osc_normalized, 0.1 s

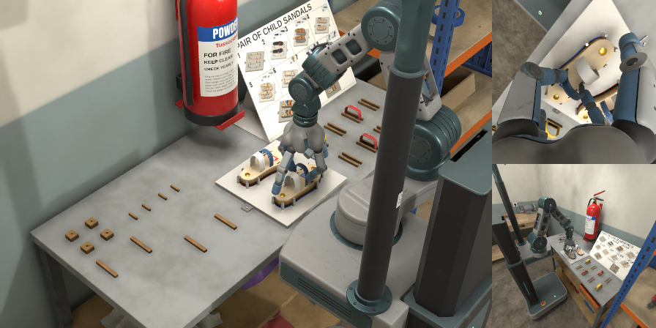R 341 -131 74, 1 0 -100, 100 0 1, 36, tips 0 -27 156, 97 0 156, 0 28 157, -98 0 156. Base. Camera -504 1022 1263, 52 -58 -63, -74 -67 0

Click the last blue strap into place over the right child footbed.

[-0.001, 0.000, -0.022, 0.000, 0.000, 0.000, 0.74, 0.000, 0.000, 0.000, 0.000, 0.000, 0.000, 0.000, 0.000, 0.000, 0.000, 0.000, 0.000, 0.000, 0.000, 0.000]
